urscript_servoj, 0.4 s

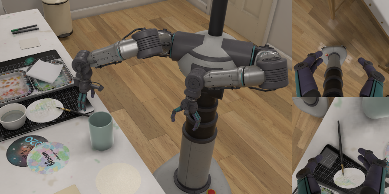R joints 121 -6 -66 102 -119 66 100, 278 -387 76, 0 0 -100, 100 -5 0, 65, tips 0 -39 94, 8 37 95, -8 37 95. L joints 115 9 73 110 100 65 2, 278 -36 72, 15 -11 -98, -11 -99 9, 65, tips 0 39 94, 8 -38 95, -8 -38 95. Torso joints 229. Camera 1152 76 881, -75 -21 -62, -29 96 2
servoj([2.1177, -0.0994, -1.1451, 1.7841, -2.0773, 1.1512, 1.7400]) # right
rq_move(56) # right
set_thumb([0.000, -0.039, 0.094]) # right
set_index([0.008, 0.037, 0.095]) # right
set_middle([-0.008, 0.037, 0.095]) # right
servoj([2.0047, 0.1523, 1.2770, 1.9157, 1.7441, 1.1388, 0.0295]) # left
rq_move(56) # left
set_thumb([0.000, 0.039, 0.094]) # left
set_index([0.008, -0.038, 0.095]) # left
set_middle([-0.008, -0.038, 0.095]) # left
set_torso([0.229])

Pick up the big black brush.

servoj([2.0879, -0.0706, -1.1253, 1.7765, -2.0488, 1.1196, 1.7187]) # right
rq_move(147) # right
set_thumb([0.000, -0.023, 0.084]) # right
set_index([0.008, 0.021, 0.085]) # right
set_middle([-0.008, 0.021, 0.085]) # right
servoj([2.0966, 0.2285, 1.3214, 2.0627, 1.5484, 1.0293, 0.0619]) # left
rq_move(148) # left
set_thumb([0.000, 0.023, 0.084]) # left
set_index([0.008, -0.020, 0.084]) # left
set_middle([-0.008, -0.020, 0.084]) # left
